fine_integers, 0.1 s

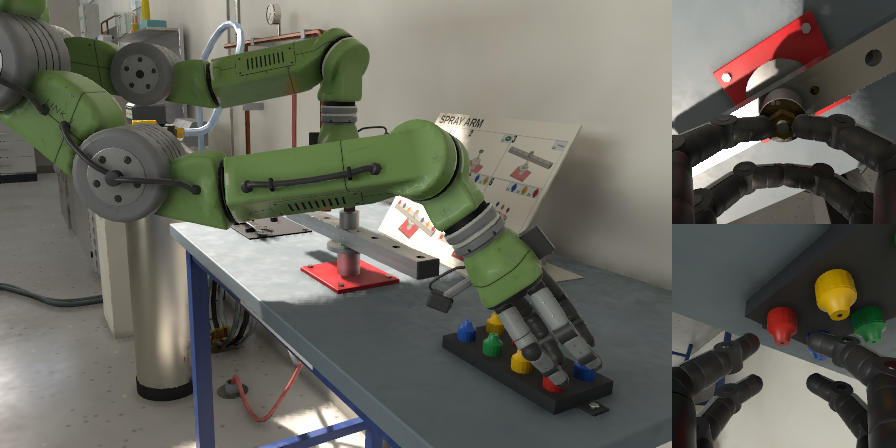R 576 -547 55, 45 -45 -77, 71 71 0, 35, tips 18 -25 146, 18 25 146, -18 26 147, -18 -26 147. L 563 -70 115, 0 0 -100, -52 -85 0, 12, tips 20 13 131, 18 -15 131, -18 -5 129, -18 5 129. Base. Camera 86 -923 328, 47 85 -23, 88 -48 1
57591,-54708,5466,9452,22892,-3433,3455,1846,-2527,14641,1842,2529,14648,-1842,2559,14665,-1842,-2554,14681,56320,-7008,11489,-30230,8523,46,1185,2001,1250,13068,1842,-1535,13061,-1842,-472,12882,-1842,511,12907,0,0,0

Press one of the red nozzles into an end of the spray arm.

57656,-54701,5423,9451,22899,-3443,3460,1845,-2545,14646,1842,2509,14672,-1842,2579,14671,-1842,-2576,14686,56771,-6785,11508,-29612,10444,83,0,1810,-658,11619,1842,1458,10793,-1842,2113,10672,-1842,-2101,10679,24,2,-3
